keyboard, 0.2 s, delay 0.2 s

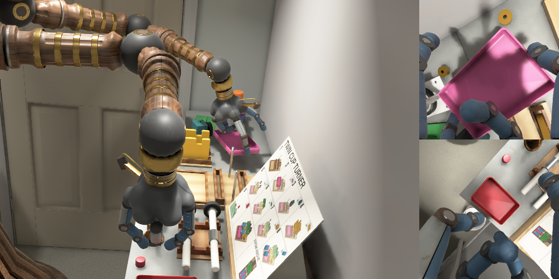R -51 622 791, -1 98 21, 100 0 3, 30, tips 0 -25 179, 109 0 179, 0 25 179, 26 0 113. L 165 739 1568, 33 94 13, 36 0 -93, 167, tips 0 91 181, 110 0 179, 0 -95 182, 26 0 114. Base. Camera 826, 4 43 90, 100 -9 0

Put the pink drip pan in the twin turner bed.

R> x1 L> a13 r36 s21 e2 x15
